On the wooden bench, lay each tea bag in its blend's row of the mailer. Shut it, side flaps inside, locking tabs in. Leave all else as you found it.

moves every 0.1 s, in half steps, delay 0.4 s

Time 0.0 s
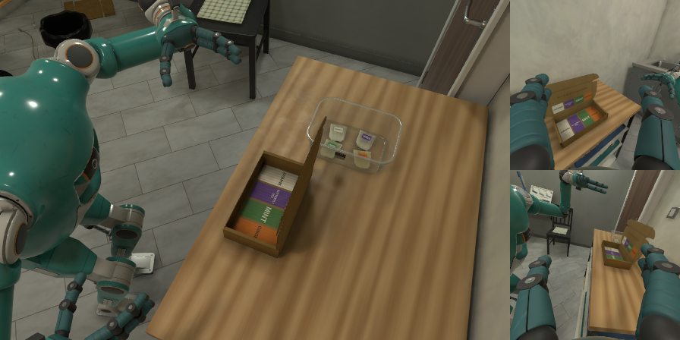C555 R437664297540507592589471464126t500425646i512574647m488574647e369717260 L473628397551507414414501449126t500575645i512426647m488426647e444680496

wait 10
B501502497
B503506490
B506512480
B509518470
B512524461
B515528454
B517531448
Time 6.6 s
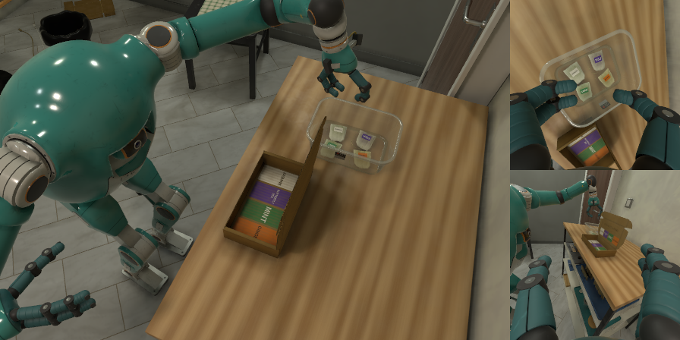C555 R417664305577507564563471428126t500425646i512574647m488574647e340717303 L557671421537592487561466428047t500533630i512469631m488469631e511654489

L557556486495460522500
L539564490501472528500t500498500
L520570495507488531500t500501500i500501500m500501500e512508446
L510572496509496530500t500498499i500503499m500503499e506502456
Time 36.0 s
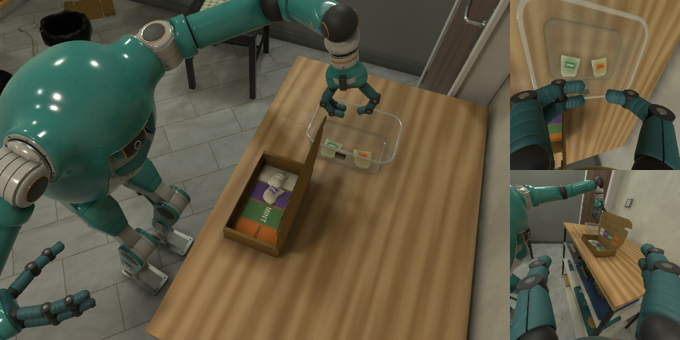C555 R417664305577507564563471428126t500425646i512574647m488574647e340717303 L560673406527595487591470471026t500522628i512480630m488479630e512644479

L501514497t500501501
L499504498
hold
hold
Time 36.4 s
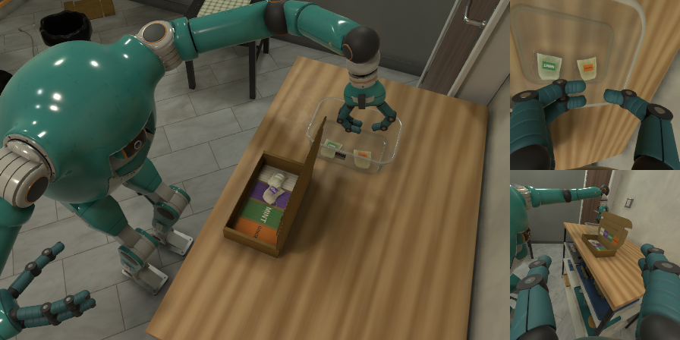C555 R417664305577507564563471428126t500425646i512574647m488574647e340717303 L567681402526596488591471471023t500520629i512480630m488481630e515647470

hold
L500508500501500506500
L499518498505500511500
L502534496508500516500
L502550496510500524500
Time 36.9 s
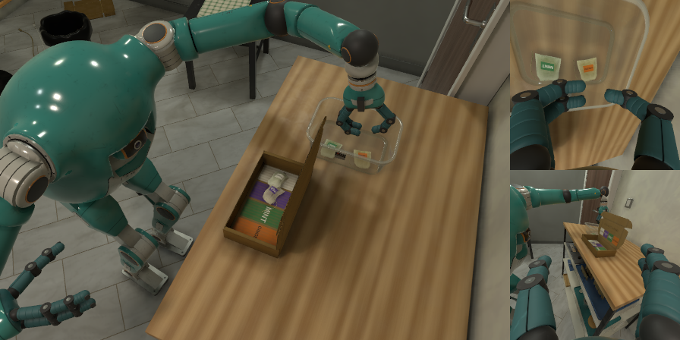C555 R417664305577507564563471428126t500425646i512574647m488574647e340717303 L567682402527596488591471471024t500521630i512480631m488480630e515648470

L503562498512500528500
L502568499511500526500
L501566497509500518500
L502556499506500513500
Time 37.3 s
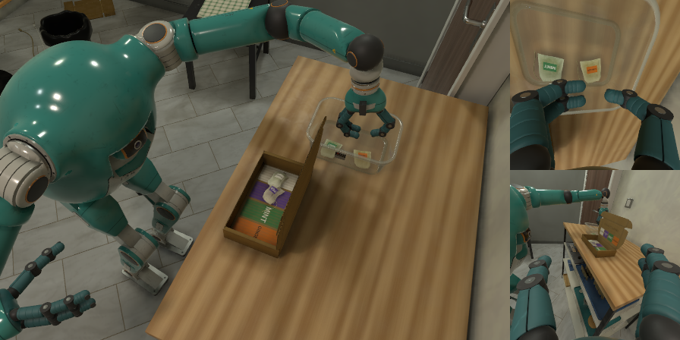C555 R417664305577507564563471428126t500425646i512574647m488574647e340717303 L567686402519598491593479470024t500521630i512480631m488480630e516649467

L502542499504500507500
L500528500
L494514501
L488506503
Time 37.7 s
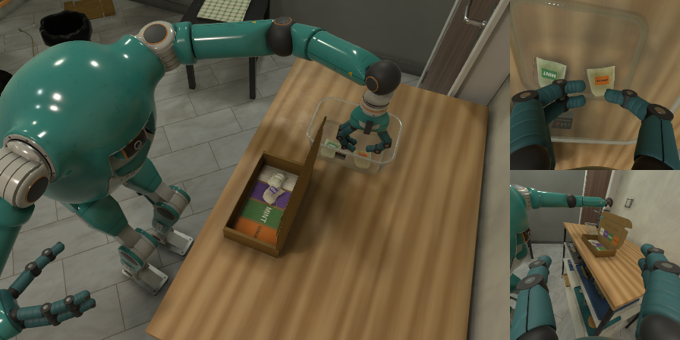C555 R418664305577507564563471428126t500425646i512574647m488574647e340717303 L567700401501600499595499469024t500521630i512480631m488480630e517655457

L480502505
L474500507t500504500i500496500m500496500
L478494506t500514501i500488500m500488500
L488488503t500515501i500489500
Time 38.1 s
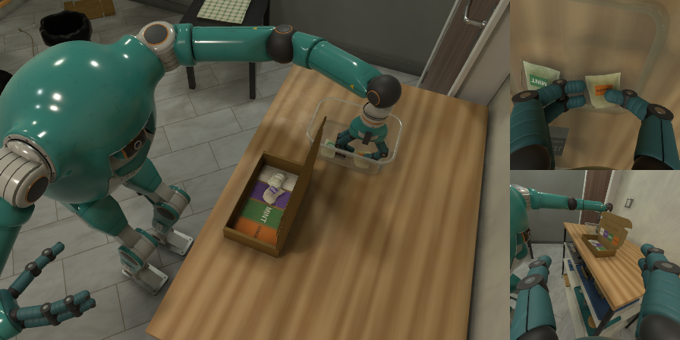C555 R417664305577507564563471428126t500425646i512574647m488574647e340717303 L567707401498600501595502469024t500521630i512480631m488480630e517658455

L500486500
L505490497t500502500
L511496495t500498500
L514498496t500497499
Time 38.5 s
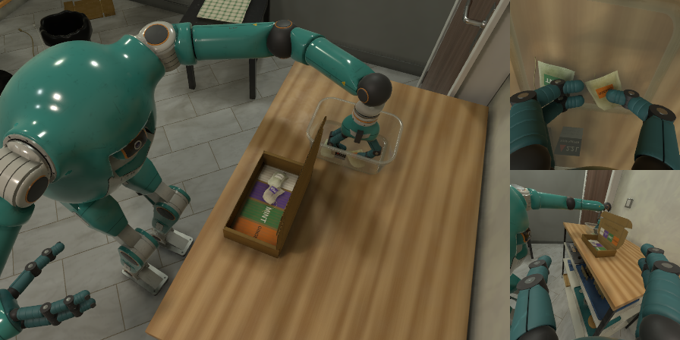C555 R417664305577507564563471428126t500425646i512574647m488574647e340717303 L562706403499600501595502469033t500526630i512476631m488476631e517658461

L513500494
L510504496
L506512499
L504518500
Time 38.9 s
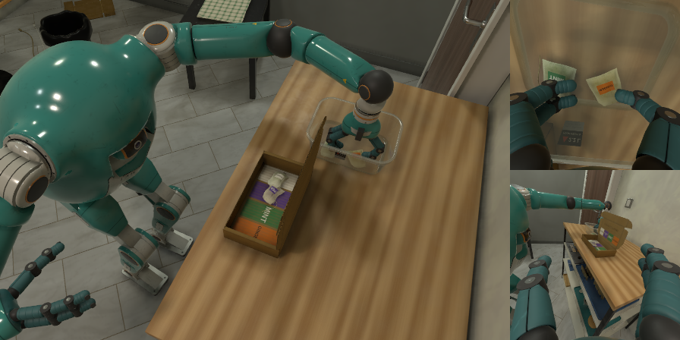C555 R417664305577507564563471428126t500425646i512574647m488574647e340717303 L563704402498600501595502469049t500535630i512468631m488468631e517657459

L502522499
L500520500
hold
L500506500
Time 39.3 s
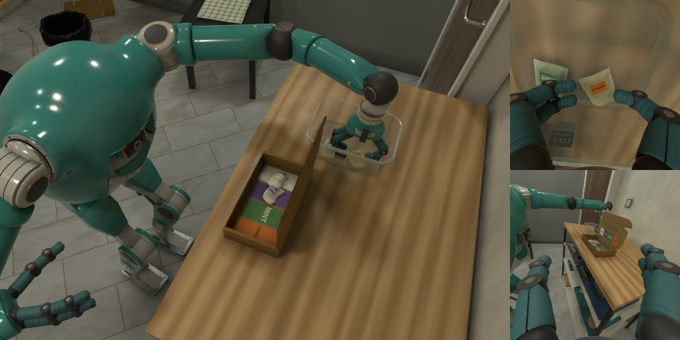C555 R417664305577507564563471428126t500425646i512574647m488574647e340717303 L565705402498600501595502469047t500533629i512468631m488468631e517657457

Lt500497500i500504500m500504500
Lt500496500i500505500m500505500
Lt500496500
Lt500494500i500505500m500505500
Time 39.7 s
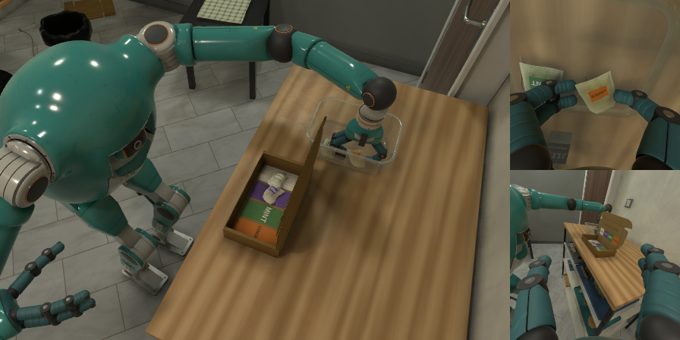C555 R417664305577507564563471428126t500425646i512574647m488574647e340717303 L565708401498600501595502469047t500533629i512468630m488468630e517659457

Li500505500m500505500
Lt500496501
Li500504501m500504501
Lt500498501i500504501m500504501
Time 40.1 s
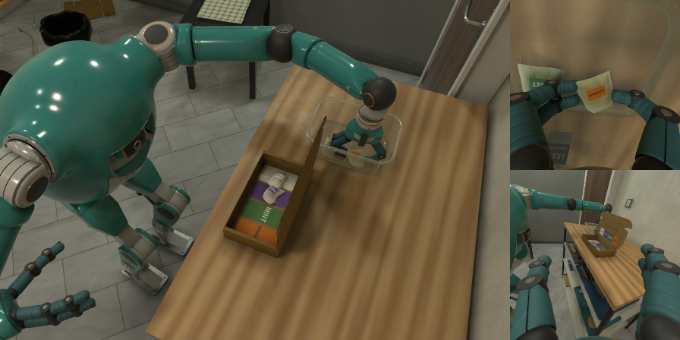C555 R417664305577507564563471428126t500425646i512574647m488574647e340717303 L565709401498600501595502469040t500530629i512472630m488472630e517659457

Lt500497500i500505500m500505500
Lt500496500i500505500m500505500
Lt500496500i500505500m500505500
Lt500496500i500505500m500505500
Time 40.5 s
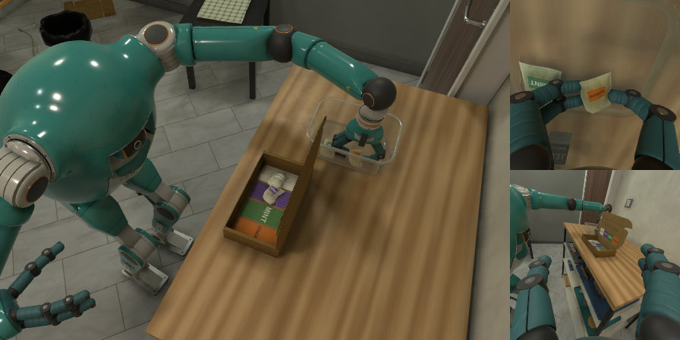C555 R417664305577507564563471428126t500425646i512574647m488574647e340717303 L565709401499600501595502469031t500525629i512476630m488477630e517659457

Lt500496500i500505500m500505500
Lt500496500i500505500m500505500
Lt500496500i500505500m500505500
Li500505500m500505500
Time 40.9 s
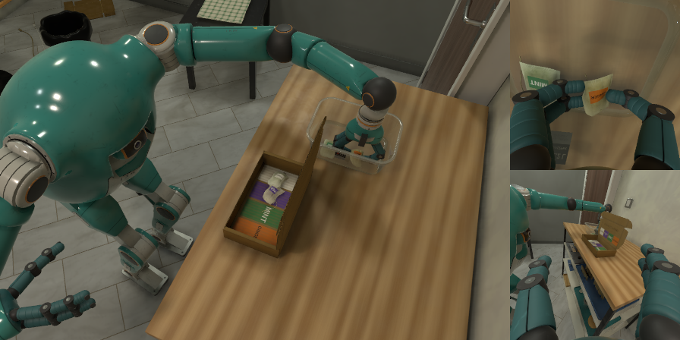C555 R417664305577507564563471428126t500425646i512574647m488574647e340717303 L565709401499600501595502469023t500522629i512481630m488483631e517659457

Lt500496500i500505500m500505500
Lt500496501i500504501m500504501
Lt500496501i500504501m500504501
Lt500496500i500505500m500505500
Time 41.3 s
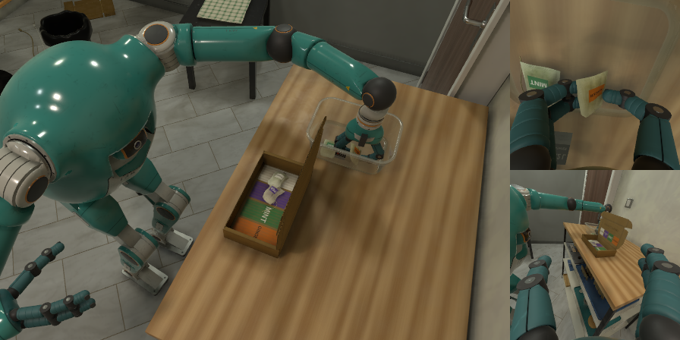C555 R417664305577507564563471428126t500425646i512574647m488574647e340717303 L565709401498600501595502469013t500518629i512487630m488489630e517659457

Lt500495500i500505500m500505500
Lt500495500i500505500m500505500
Lt500501500i500505500
Lt500499499i500501499m500501499
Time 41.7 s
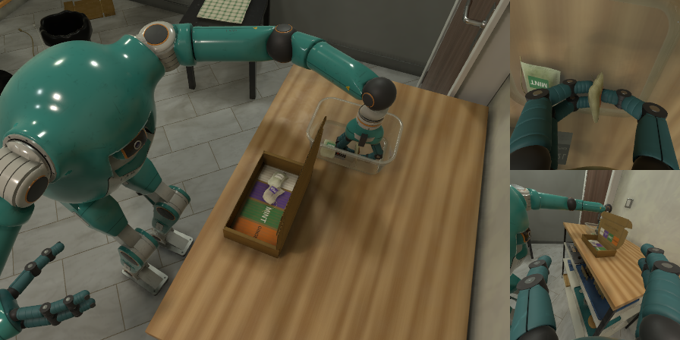C555 R417664305577507564563471428126t500425646i512574647m488574647e340717303 L565709401498600501595502469004t500514629i512492631m488494631e517659457

Lt500496498i500503498m500503498
Lt500493497i500504497m500504497
L500504500t500492496i500505497m500506497
L498492501
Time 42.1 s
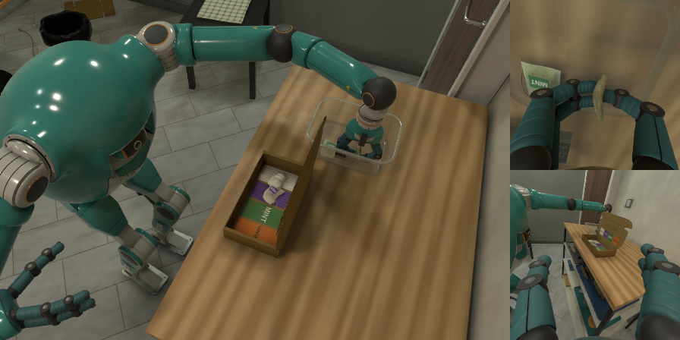C555 R417664305577507564563471428126t500425646i512574647m488574647e340717303 L565708401498600501595502469000t500512630i512495631m488496632e517659457

L498478501
L500460500498500497500m500505497
L500448500496500493500
L499438503494500487500
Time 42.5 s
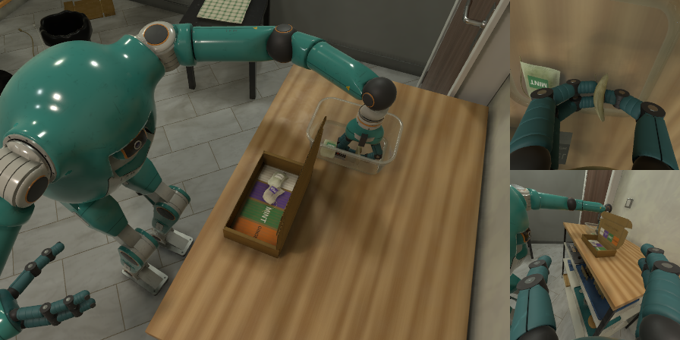C555 R417664305577507564563471428126t500425646i512574647m488574647e340717303 L565709401498600501595502469000t500512629i512496630m488497630e517659457

L497430502490500480500
L497430502488500472500
L497436502487500471500
L496452500488500477500
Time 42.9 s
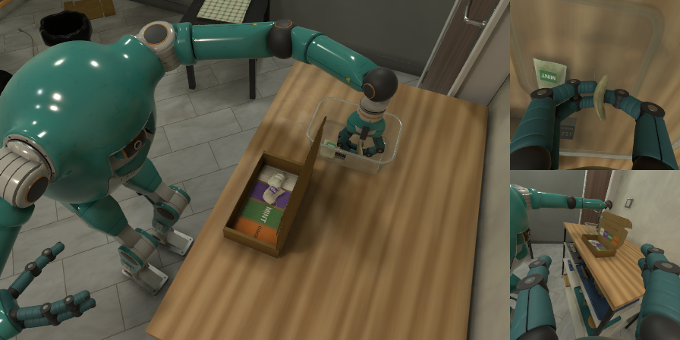C555 R417664305577507564563471428126t500425646i512574647m488574647e340717303 L565701401501600499595499469000t500511629i512496630m488497631e517656458

L498470501493500485500
L500488500497500495500
hold
L500502500500500500500
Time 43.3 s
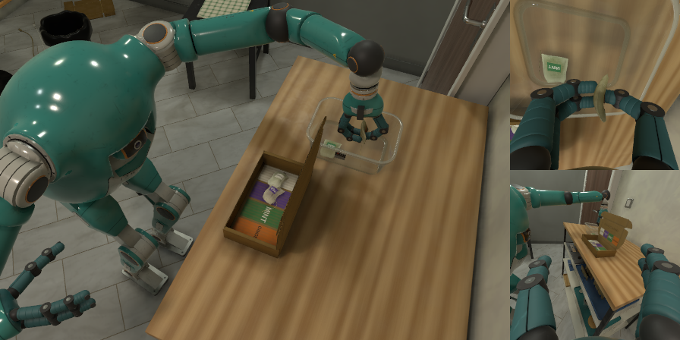C555 R417664305577507564563471428126t500425646i512574647m488574647e340717303 L565686402519598491593479470000t500511629i512496630m488497631e516650468

hold
hold
hold
hold
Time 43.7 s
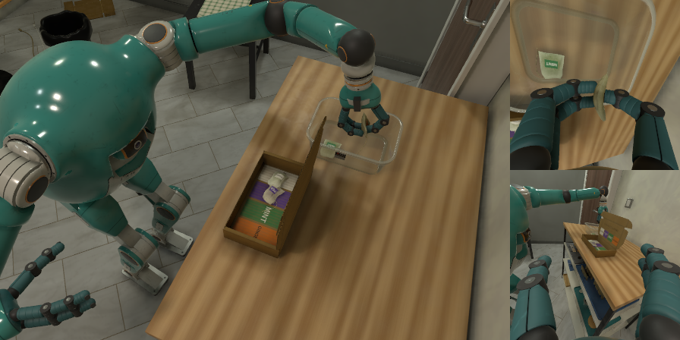C555 R417664305577507564563471428126t500425646i512574647m488574647e340717303 L565682402526596487591472471000t500511629i512496630m488497631e515649471

hold
hold
L500488500
L498474501
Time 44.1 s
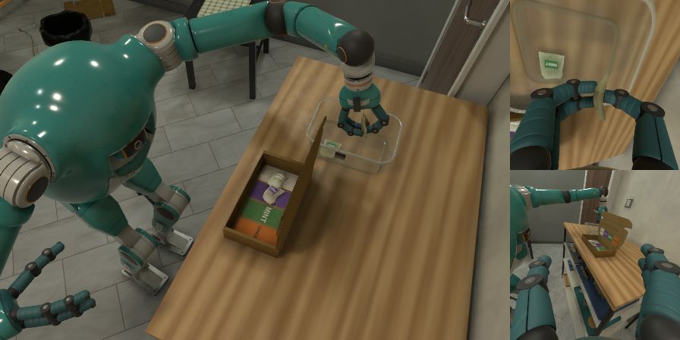C555 R417664305577507564563471428126t500425646i512574647m488574647e340717303 L565682402526596488591471471000t500511629i512496630m488497631e515649471

L482462504499500498500t500494497e494476509
L458458512
L422466522498502497500
L394476530497504495500
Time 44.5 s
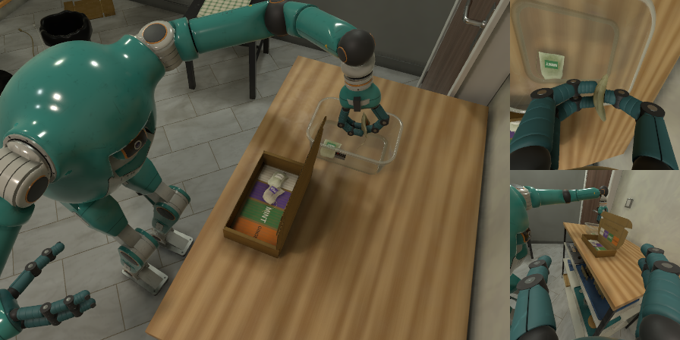C555 R418664305577507564563471428126t500425646i512574647m488574647e340717303 L565681402526596488591472471000t500511629i512496630m488497631e515648471

L383484532497502495500
L384486524498502497500
L393492505498502497500
L403496484499502498500
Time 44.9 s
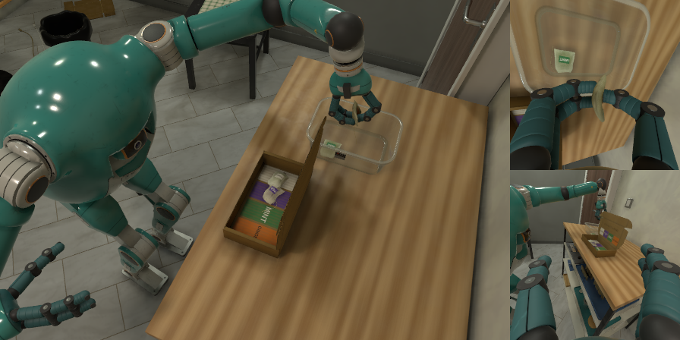C555 R418664305577507564563471428126t500425646i512574647m488574647e340717303 L556673404528595486591469471000t500511629i512496630m488497631e513644477

L414504463500504500500
L425508443e514486442
L437516419503502501500e519486413
L445520402503502501500
